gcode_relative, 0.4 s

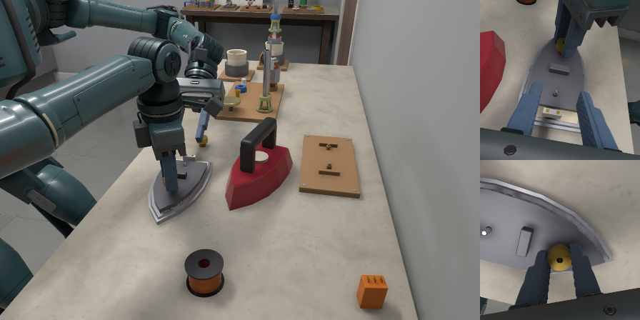R 442 -79 45, 0 1 -100, 52 -86 -1, 23. L 439 35 75, 1 -82 -57, -100 -1 -1, 40. Base. Camera 663 -575 401, -16 84 -51, 98 19 0

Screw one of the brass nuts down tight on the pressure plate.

T1 G91 G1 X-0.1 Y0.0 Z0.0 A0.0 B0.2 C-46.1 S0.4
